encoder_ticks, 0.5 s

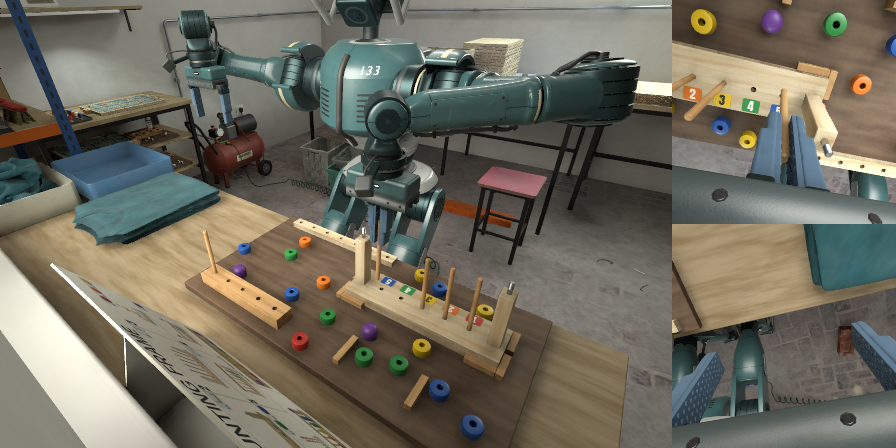R joints 118 82 -87 131 -66 110 -127, 286 -321 282, 0 0 -100, 0 -100 0, 110. L joints 115 62 -111 119 -80 85 -126, 391 263 180, 0 -1 -100, 0 -100 1, 7. Torso joints 333. Base. Camera 848 534 530, -66 -53 -52, -61 79 -3
3392,2981,1058,3536,1300,3302,606,110,3353,2758,782,3401,1140,3015,617,7,333,0,0,2048

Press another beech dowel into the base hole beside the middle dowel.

3393,2981,1058,3537,1300,3302,607,110,3323,2863,757,3444,1075,3008,565,0,333,0,0,2048
